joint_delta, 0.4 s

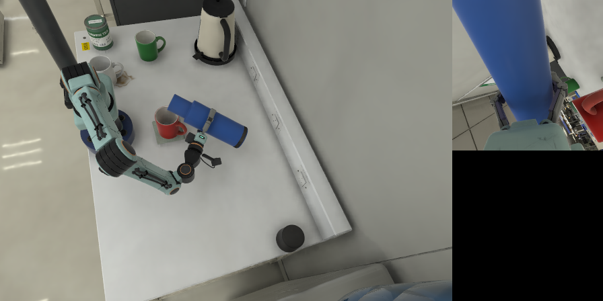R joints 79 74 25 106 -67 39 21, 322 -103 146, 56 83 0, -28 19 -94, 72. Camera 156 -587 907, 22 41 -88, 95 -30 9

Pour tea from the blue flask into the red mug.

R497499497500493498462490
